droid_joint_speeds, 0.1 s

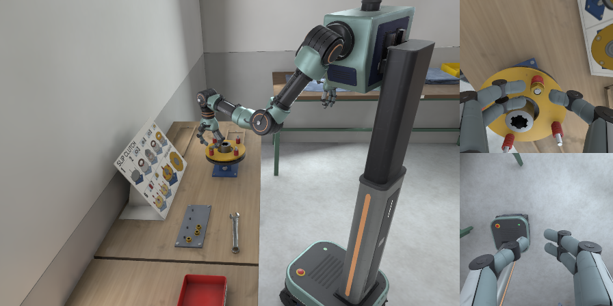R joints -8 28 121 29 -109 104, 363 -322 1040, 0 0 -100, 0 -100 0, 22, tips 0 -20 145, 12 19 146, -12 19 147. L joints 22 18 78 16 -101 -166, 521 373 1000, -2 2 -100, 95 31 -2, 29, tips 0 25 129, 12 -21 131, -12 -21 130. Torso joints 931. Base. Camera -502 1142 1699, 66 -56 -50, -67 -74 -4

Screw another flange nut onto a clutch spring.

[-0.01, 0.00, 0.02, -0.01, -0.01, 0.01, 0.83, 0.000, 0.000, 0.000, 0.000, 0.000, 0.000, 0.000, 0.000, 0.000, -0.43, 0.51, 0.55, 0.55, -0.04, 1.51, 0.75, 0.000, 0.000, 0.000, 0.000, 0.000, 0.000, 0.000, 0.000, 0.000, 0.000, 0.000, 0.000, 0.00]
